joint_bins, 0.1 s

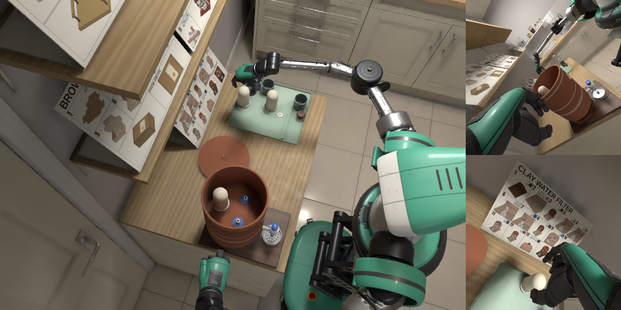R joints 97 63 -96 72 80 -53 21, 619 -446 192, -1 -1 -100, 99 -14 -1, 39, tips 15 10 124, 16 84 126, 7 43 74, -10 40 66, -21 39 59. L joints 70 56 -25 81 114 -100 -60, 485 298 389, 19 -25 -95, -4 97 -26, 24, tips 15 -27 124, 23 -67 125, 6 -66 125, -10 -40 66, -22 -40 59. Torso joints 313. Base. Camera 382 484 1556, 13 -42 -90, -96 -29 0

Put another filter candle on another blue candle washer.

121 126 130 116 134 134 118 103 128 128 128 128 128 128 128 128 128 128 128 128 128 128 128 128 128 128 128 128 128 128 63 128 128 128 128 128 128 128 128 128 128 128 128 128 128 128 128 128 128 128
